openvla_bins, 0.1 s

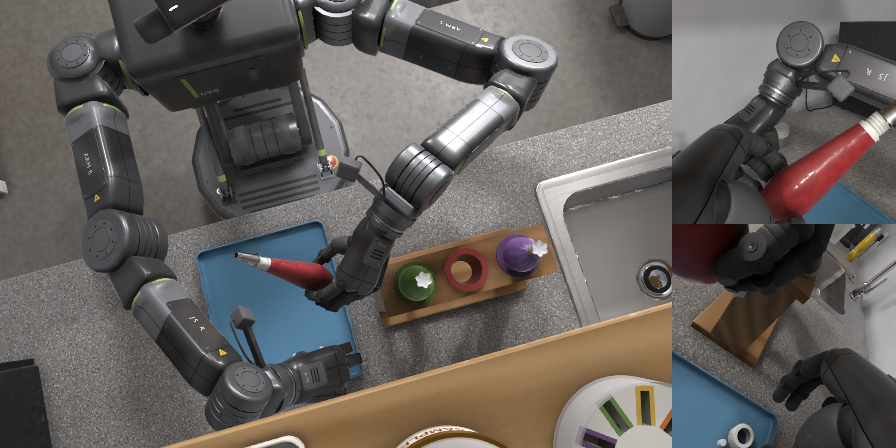R -17 223 866, 4 19 98, 97 -23 0, 39, tips 15 20 124, 24 74 126, 6 74 126, -10 40 66, -22 39 59. L -30 80 800, -63 27 73, 7 -91 40, 30, tips 14 -26 124, 21 -73 125, 4 -70 125, -12 -60 124, -27 -60 109. Base. Camera 1913, -1 -17 -99

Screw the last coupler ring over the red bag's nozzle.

129 131 138 128 128 128 104 128 128 128 128 128 128 128 128 128 128 128 128 128 128 128 128 128 128 128 128 128 41 128 128 128 128 128 128 128 128 128 128 128 128 128 128 128 128 128 128
